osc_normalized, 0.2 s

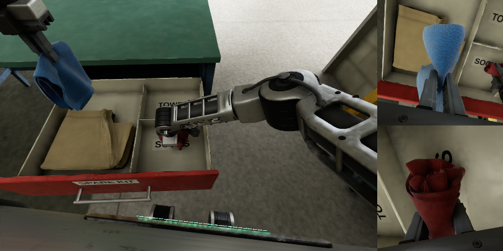R 419 102 68, 28 4 -96, -95 -12 -28, 29. L 444 393 386, 0 0 -100, 14 -99 0, 10. Base. Head 6 57. Camera 110 7 641, 54 5 -84, 10 -100 0

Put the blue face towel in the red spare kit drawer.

[-0.017, -0.003, -0.089, 0.001, -0.047, 0.002, 0.49, 0.000, 0.000, 0.000, 0.000, 0.000, 0.000, 0.90, 0.000, 0.000, 0.000, 0.000, 0.000]
